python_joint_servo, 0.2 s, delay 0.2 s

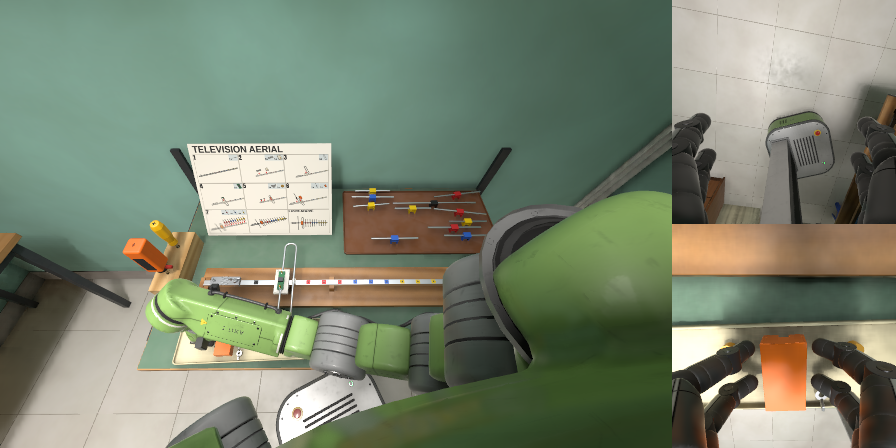R joints -53 0 50 51 136 125 -58, 359 169 28, 1 0 -100, -39 -92 0, 50, tips 18 -33 146, 18 33 147, -18 34 146, -18 -34 147. L joints 100 -34 84 67 67 -155 130, 19 541 134, 0 0 -100, 96 -28 0, 126, tips 18 74 147, 18 -74 147, -18 -74 147, -18 74 147. Torso joints 781. Base. Head -25 55. Camera 96 -28 757, 52 -24 -82, -42 -91 0
right.servo_j([-0.923, 0.001, 0.867, 0.891, 2.369, 2.184, -1.015])
right.gripper.move(0.050)
right.move_thumb(0.018, -0.033, 0.146)
right.move_index(0.018, 0.033, 0.147)
right.move_middle(-0.018, 0.034, 0.146)
right.move_ring(-0.018, -0.034, 0.147)
left.servo_j([1.749, -0.598, 1.458, 1.162, 1.161, -2.713, 2.268])
left.gripper.move(0.126)
left.move_thumb(0.018, 0.074, 0.147)
left.move_index(0.018, -0.074, 0.147)
left.move_middle(-0.018, -0.074, 0.147)
left.move_ring(-0.018, 0.074, 0.147)
torso.move(0.781)
base.move(0.000, 0.000, 0.000)
head.move(-0.436, 0.961)

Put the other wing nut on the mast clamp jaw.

right.gripper.move(0.037)
right.move_thumb(0.018, -0.026, 0.146)
right.move_index(0.018, 0.025, 0.147)
right.move_middle(-0.018, 0.025, 0.146)
right.move_ring(-0.018, -0.026, 0.147)
